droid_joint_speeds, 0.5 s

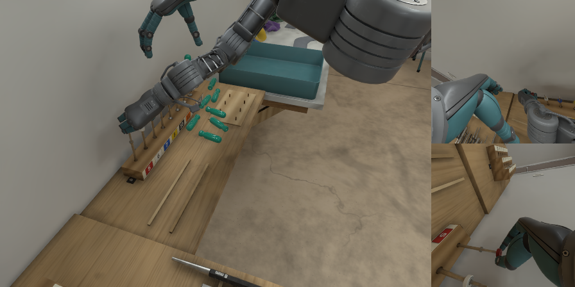R joints 31 12 -47 88 -16 -66 -5, 647 -91 173, 47 -58 -66, 78 63 0, 8, tips 15 29 125, 16 59 126, 6 44 68, -10 41 60. L joints 91 23 -78 108 58 -96 79, 514 -7 422, 0 0 -100, -100 0 0, 96, tips 15 12 123, 21 -106 124, 4 -106 125, -13 -107 122. Torso joints 617. Base. Camera 669 602 667, -30 -70 -65, -92 39 0

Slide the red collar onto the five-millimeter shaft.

[-0.03, -0.01, -0.01, -0.09, -0.02, 0.07, 0.04, 1.00, 0.000, 0.000, 0.000, 0.000, 0.000, 0.000, 0.000, 0.000, 0.000, 0.000, 0.000, 0.000, 0.00, 0.00, 0.00, 0.00, 0.00, 0.00, 0.00, 0.00, 0.000, 0.000, 0.000, 0.000, 0.000, 0.000, 0.000, 0.000, 0.000, 0.000, 0.000, 0.000, 0.000, 0.000, 0.000, 0.000]
